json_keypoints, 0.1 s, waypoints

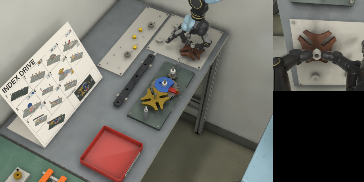R 621 -351 44, 3 0 -100, 100 2 3, 17, tips 0 -25 157, 30 108 169, 0 15 160, -30 108 170. Base. Camera 154 940 1371, 32 -54 -78, -86 -51 0
{"arm": {"points": [617.4, -350.7, 164.1, 602.9, -351.4, 43.6, 640.0, -350.7, 44.8], "thumb": [0.0, -25.0, 157.3], "index": [30.3, 108.3, 169.4], "middle": [0.0, 15.3, 160.0], "ring": [-30.3, 108.2, 169.6]}, "base": [0.0, 0.0, 0.000]}

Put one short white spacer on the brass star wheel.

{"arm": {"points": [614.3, -309.0, 210.9, 606.9, -309.4, 90.6, 629.3, -309.0, 91.4], "thumb": [0.0, -22.5, 156.8], "index": [30.3, 102.6, 172.8], "middle": [0.0, 11.3, 158.5], "ring": [-30.3, 103.2, 172.2]}, "base": [0.2, 0.0, 0.000]}
